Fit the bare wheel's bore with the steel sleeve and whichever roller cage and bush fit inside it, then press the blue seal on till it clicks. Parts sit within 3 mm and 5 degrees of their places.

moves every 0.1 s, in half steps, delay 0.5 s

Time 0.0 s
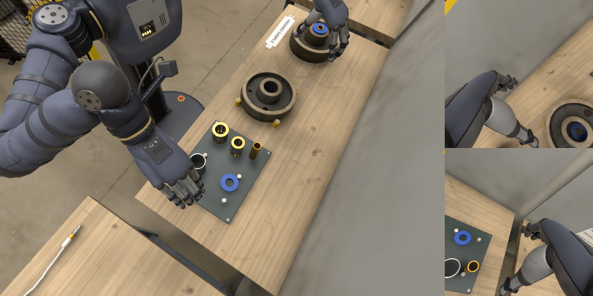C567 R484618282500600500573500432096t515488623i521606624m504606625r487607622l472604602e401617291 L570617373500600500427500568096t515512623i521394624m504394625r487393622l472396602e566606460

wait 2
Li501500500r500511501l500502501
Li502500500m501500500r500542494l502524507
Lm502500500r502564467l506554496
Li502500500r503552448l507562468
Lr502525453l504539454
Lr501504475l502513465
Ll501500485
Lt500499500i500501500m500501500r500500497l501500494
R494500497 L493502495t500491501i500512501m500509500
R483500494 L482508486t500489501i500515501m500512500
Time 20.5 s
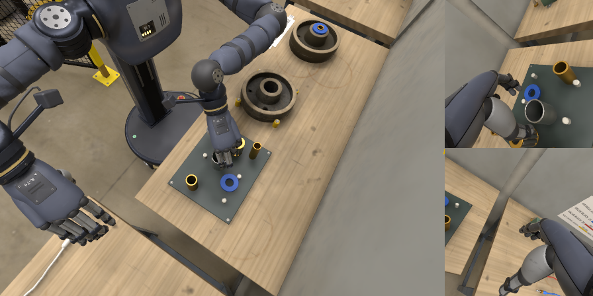C567 R442618267500600500573500432096t515488623i521606624m504606625r487607622l472604602e361614304 L507655310509600500469503595066t515494624i524413625m506413626r490460566l479461560e543621398

hold
L500506500
L500520500
L500534502
L500542502
L500540502
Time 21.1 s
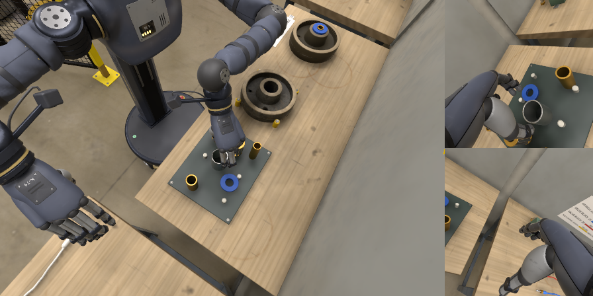C567 R442618267500600500573500432096t515488623i521606624m504606625r487607622l472604602e361614304 L507655310500600500463500593066t515494624i524413625m506413626r490460566l479461560e543622399

L500534500
L500522500t500495500i500505500m500505500
L500510500
Lm500505500
Lt500496500i500505500m500505500
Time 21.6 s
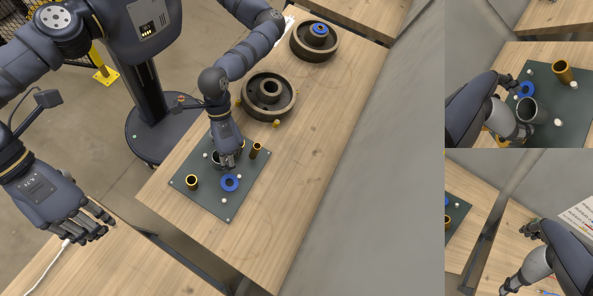C567 R442618267500600500573500432096t515488623i521606624m504606625r487607622l472604602e361614304 L507663310500600500463500593066t515494624i524413625m506413626r490460566l479461560e543626399

L500500500t500496500i500505500m500505500
Lt500496500i500505500m500505500
Lt500496500i500505500m500505500
Lt500501500i500505500m500506500
Li500505500m500506500
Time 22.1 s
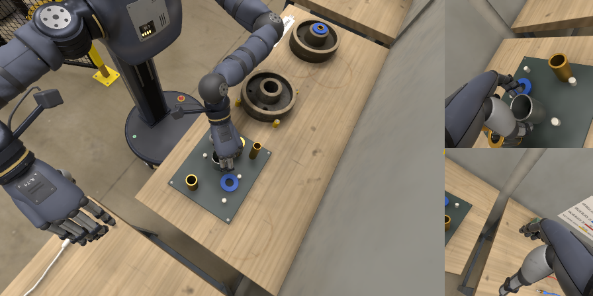C567 R442618267500600500573500432096t515488623i521606624m504606625r487607622l472604602e361614304 L507667310500600500463500593056t515489624i523417625m506418626r490460566l479461560e543629400

Lt501496499i500502499m500502499
Lt501485498i500504499m500504498r500500498l500499498
L498492502t502477496i499507498m500506497r500500497l501500497
L500478502t501476496i499509499m500509497
L502450502i499511498m500511497r500500497l501500497
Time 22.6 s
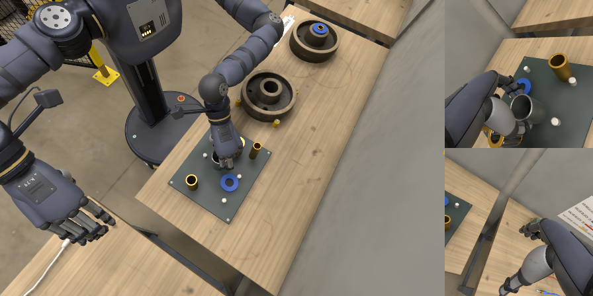C567 R442618267500600500573500432096t515488623i521606624m504606625r487607622l472604602e361614304 L507667310500600500463500593047t515487625i524425626m506425626r490460566l479461560e543629400

L503422506i499512498m500512497r500500497e503454494
L510408517l500500497e513446504
L525408535r500500497l500500498e525452521
L539420553e538464542
L551440570502498500500r500499497l500499498e543478555
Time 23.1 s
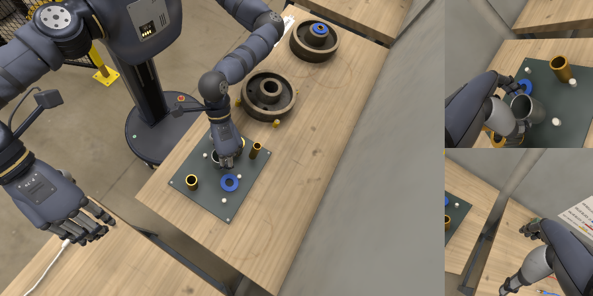C567 R442618267500600500573500432096t515488623i521606624m504606625r487607622l472604602e361614304 L507664310500600500463500593043t515483624i524425625m506425625r490460563l479461557e543629400

L559458579504498501500e547488567
L561476585506496503500e546492573
L563486585506494503500r500499499l500499499
L563494585506496503500
L564502587508496503500
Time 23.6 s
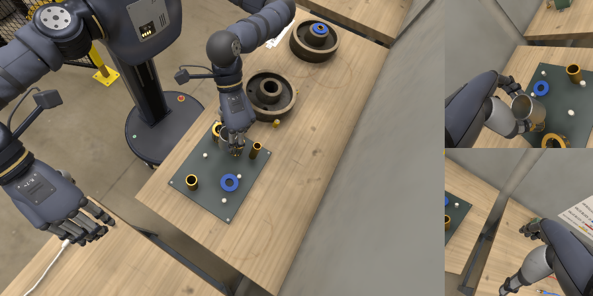C567 R442618267500600500573500432096t515488623i521606624m504606625r487607622l472604602e361614304 L514642319500600500463500593043t515484624i524425625m506426625r490460559l479461554e549617404

L564506589508496503500t502478496r499499499l500499499
L564510587506496503500
L564514587506496501500e517508597
L561516583506496501500e511506597
L556516575504496503500e504506590
